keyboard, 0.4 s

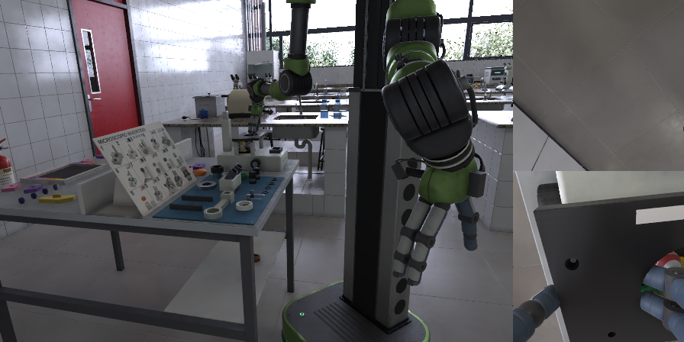R -22 284 1749, -17 99 -1, -26 -5 -97, 56, tips 0 -35 145, 12 37 147, -12 38 147. L 256 262 450, 0 100 0, 87 0 50, 126, tips 0 75 145, 12 -74 147, -12 -74 147. Base. Camera 438, -1 27 96, 100 4 0

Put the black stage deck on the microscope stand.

R> f6 x15
